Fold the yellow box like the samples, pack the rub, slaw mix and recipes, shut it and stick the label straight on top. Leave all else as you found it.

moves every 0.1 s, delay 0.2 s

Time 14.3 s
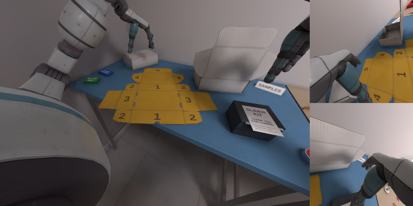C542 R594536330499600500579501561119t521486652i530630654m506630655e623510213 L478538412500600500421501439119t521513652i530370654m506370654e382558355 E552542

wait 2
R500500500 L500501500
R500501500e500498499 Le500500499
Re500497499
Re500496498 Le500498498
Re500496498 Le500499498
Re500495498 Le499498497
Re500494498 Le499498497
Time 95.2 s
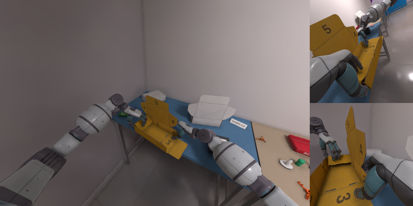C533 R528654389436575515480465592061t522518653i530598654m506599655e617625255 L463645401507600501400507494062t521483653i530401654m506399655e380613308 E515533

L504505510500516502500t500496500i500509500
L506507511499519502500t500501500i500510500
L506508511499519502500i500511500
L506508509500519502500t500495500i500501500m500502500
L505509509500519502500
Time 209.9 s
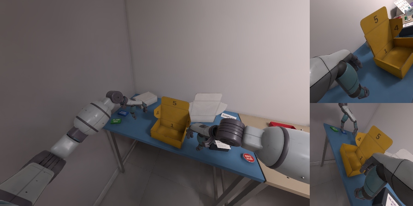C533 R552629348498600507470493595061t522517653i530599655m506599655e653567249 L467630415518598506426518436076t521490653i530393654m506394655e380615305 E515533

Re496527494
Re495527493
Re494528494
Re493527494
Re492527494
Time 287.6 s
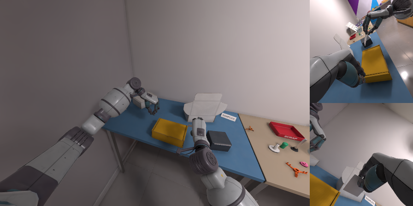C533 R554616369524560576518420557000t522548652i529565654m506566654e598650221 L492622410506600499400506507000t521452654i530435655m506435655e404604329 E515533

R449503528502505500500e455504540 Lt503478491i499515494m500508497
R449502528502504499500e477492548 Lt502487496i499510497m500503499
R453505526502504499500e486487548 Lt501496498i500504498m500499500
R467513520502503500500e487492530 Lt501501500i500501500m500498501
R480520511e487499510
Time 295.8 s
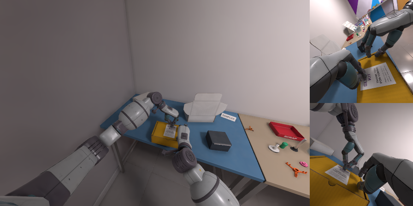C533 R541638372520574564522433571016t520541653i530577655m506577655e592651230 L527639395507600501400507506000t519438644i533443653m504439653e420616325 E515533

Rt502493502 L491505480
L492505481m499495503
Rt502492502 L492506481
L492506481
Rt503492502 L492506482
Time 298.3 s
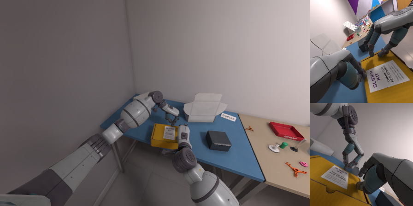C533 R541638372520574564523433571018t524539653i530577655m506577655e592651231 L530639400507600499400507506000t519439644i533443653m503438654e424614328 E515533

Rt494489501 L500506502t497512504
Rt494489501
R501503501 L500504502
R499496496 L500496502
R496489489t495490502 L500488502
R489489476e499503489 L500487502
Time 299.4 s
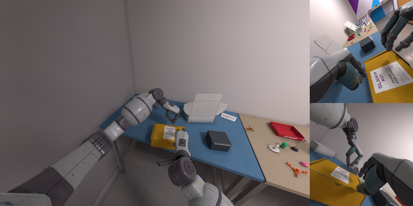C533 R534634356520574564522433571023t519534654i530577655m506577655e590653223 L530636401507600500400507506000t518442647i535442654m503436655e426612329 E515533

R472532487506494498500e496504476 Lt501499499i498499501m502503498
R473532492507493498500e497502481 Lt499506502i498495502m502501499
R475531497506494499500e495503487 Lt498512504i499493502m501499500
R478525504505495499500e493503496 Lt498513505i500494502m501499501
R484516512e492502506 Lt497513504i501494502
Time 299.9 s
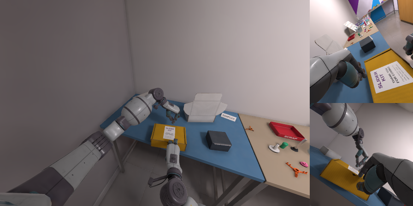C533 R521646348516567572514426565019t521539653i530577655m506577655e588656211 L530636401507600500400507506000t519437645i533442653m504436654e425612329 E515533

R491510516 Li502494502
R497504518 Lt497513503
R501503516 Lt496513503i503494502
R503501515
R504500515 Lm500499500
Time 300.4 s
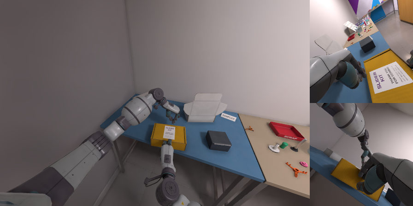C533 R515652355515564575512423563019t521539653i530577655m506577655e584657213 L530636401507600500400507506000t519439645i533441654m505436655e426612329 E515533

R503501515
R503501516e502498513 L500501500t498515502i499498501m500499500
R503501516 Lt500509502i498498500
R503500515 Lt502506502i497500500
R501501509m500500499 Lt503502502i497501500
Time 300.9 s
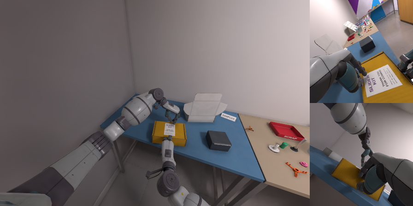C533 R517651362514564575512423563018t521539653i530577655m506577655e583657219 L530636401507600500400507506002t515457649i535434656m505435655e426612329 E515533

Lt503501502
R500500500 Lm501500500
Lt502498501i499501500
Rm500500501 Lt501497501
Lt501497501m500501500
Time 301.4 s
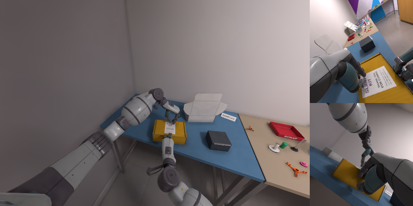C533 R517651365514565575512424563018t521539653i530577655m506577654e583656222 L530636401507600500400507506005t519461652i532435656m505435655e426612329 E515533

R500501500 Lt501497500i499500499
R500501499 Lt501496500
Lt501496500
R500501499 Lt501496501i499500500
Lt501496500m500500499
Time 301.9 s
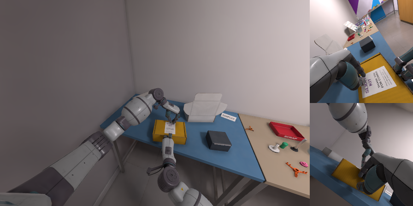C533 R517652365514565575512424563018t521539653i530577655m506577655e583656222 L530636401507600500400507506000t520455653i530436655m506436655e426612329 E515533

Lt501496500
Lt501494498i500504498m500502498
L496501499t502483494i500512495m501506497
L490503498t503480492i499515494m501507497
L484504498t502488496i499509497m500503499
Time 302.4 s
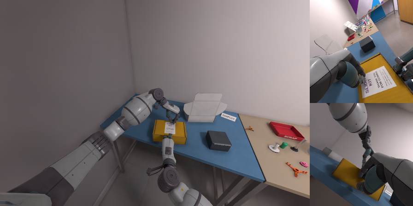C533 R517652365514565575512424563018t521539653i530577655m506577655e583656222 L530636401507600500400507506000t521450653i530436654m506437653e426612329 E515533

L482504498t501497499i500504499m500499501
L485505498t501501500i501501500m500498501
L492508498t500501500m500498501
L498508497i500501499
L500507495
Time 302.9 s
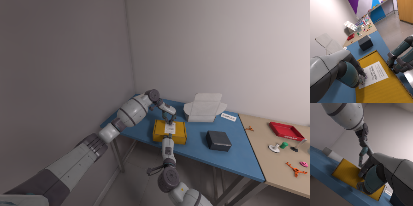C533 R517652365514565575512424563018t521539653i530577655m506577655e583656222 L523638400507600500400507506000t521451652i530436655m506438653e420613327 E515533

L499506490t501494497i500504498m500501499
L498506486t504482493i499512495m500505497
L497505483499500500500t505473488i499519491m501509495
L498504483t505474488
L498504482
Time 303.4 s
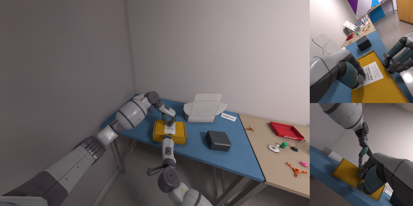C533 R517652365514565575512424564018t521539653i530577655m506577655e583656222 L523640396507600500400507506000t519448651i530437654m506438653e418615325 E515533

L498503482
L497503482t508474489
L497503483i503520491
L497503483
L498503482
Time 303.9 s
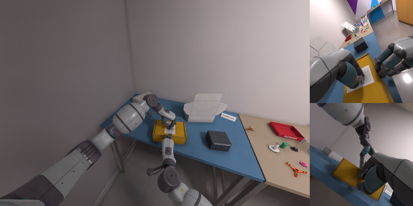C533 R517652365514565575512424564018t521539653i530577655m506577655e583656222 L521640388507600500400507506000t517447650i525437654m506437653e413618321 E515533

L498502485
hold
Lt506475489
hold
hold
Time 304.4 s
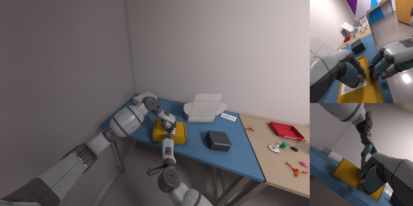C533 R517652365514565575512424563018t521539653i530577655m506577655e583656222 L520640381507600500400507506000t519446651i531438654m506437653e409621318 E515533

L500503500
L500504500
hold
R500500499 L500503500
R498497490 L500493500
R497495482 L500483500
R498495484 L500482500
L500491499
R500501499 L500500500
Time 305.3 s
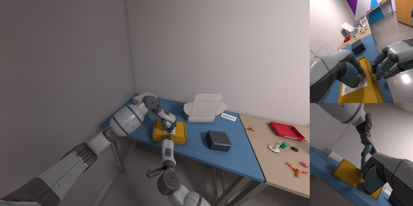C533 R516651362514565575512424564018t521539653i530577655m506577655e583657219 L520639381507600499400507506000t519446651i531438654m506437653e409619319 E515533

hold
hold
R500500500
Lt505477490i497517492m500508496
L500499498t504485494i498511495m500505498
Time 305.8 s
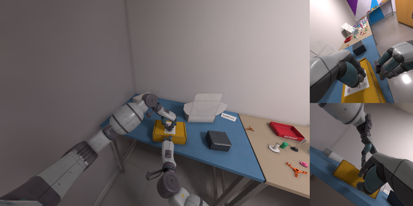C533 R516650360514565575512424564018t521539653i530577655m506577655e583657217 L520635381507600499400507506000t519446651i531438654m506437653e409619319 E515533

R500500500 Lt502492497i497505498m499503499
Lt502500499i496499500m500501499
Lt502506501i499497501m500499500
Lt502505501i500497501
L500500500
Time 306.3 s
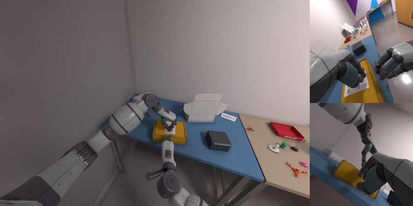C533 R516650360514565575512424563018t521539653i530577655m506577655e583657218 L520635381507600499400507506000t518446651i531439654m505436654e409619320 E515533

R502495496t500496500i500504500m500504500e506498499 L494497499t501504501i501497501m499497501
R506487488t500493500i500507500m500507500e512497495 L484491498t500513501i502486502m499486502
R511480482t500490500i500510500m500510500 L475486498t500524501i500476501m500478501
R512479479t500489500i500510500m500511500 L472485496t501524501i500477500m501476500
R516477481t500491500i500509500m500509500 L472485496t501515500i498483499
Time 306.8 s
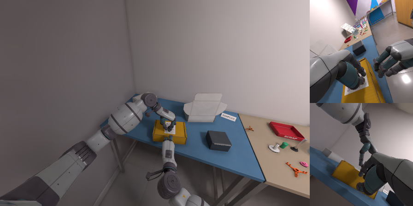C533 R517648358514564575512424563026t521535653i530581655m506581655e585656217 L518633380507600500400507506004t520455652i532431656m505431655e407618319 E515533

R521478484 L472486497t501506500
R526479488e526489491 L472486497i499497499
R528479490e529487493 L472485497
R530478491e529486493 L473485497t501499500i499501499m500500499
R530480491e528486492 L472486497
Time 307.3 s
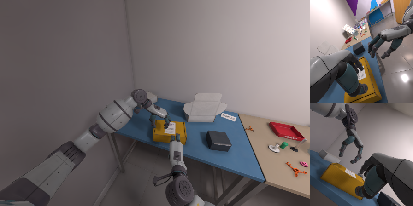C533 R525638349514565575512424564049t521524653i530593655m506593655e595653211 L505626379507600500400507506051t521478653i531406655m506407655e396615317 E515533

R530479491e528485492 L472485497i499500500
R529479491e528483492 L472484497
R523484493e522486493 L478489498
R512492497 L489494498
hold
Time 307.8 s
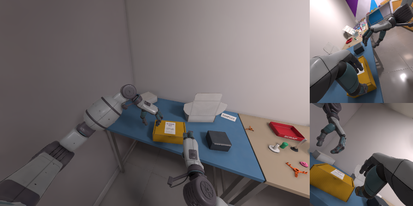C533 R541626344514565575512424563050t521523653i530593655m506593655e609645207 L490618377507600500400507506050t521477653i530407654m506407654e385611314 E515533

R500500501
hold
hold
L500500500
hold
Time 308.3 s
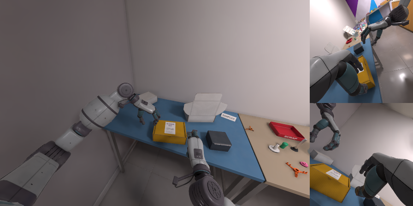C533 R544624343514565575512424563050t521523653i530593655m506593655e612643206 L487616377507600499400507506050t521477653i530407654m506407654e383610313 E515533

hold
hold
hold
hold
hold
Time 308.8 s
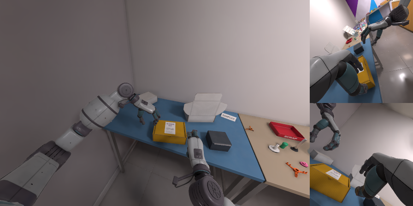C533 R544624343514565575512424563050t521523653i530593655m506593655e612643207 L487616377507600499400507506050t521477653i530407654m506407654e383610313 E515533

hold
hold
hold
hold
hold
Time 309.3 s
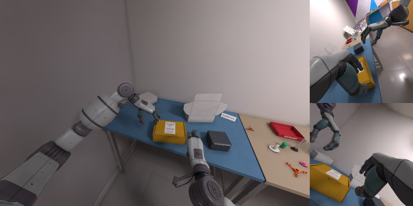C533 R544624343514565575512424563050t521523653i530593655m506593655e612643207 L487616377507600499400507506050t521477653i530407654m506407654e383610313 E515533

done
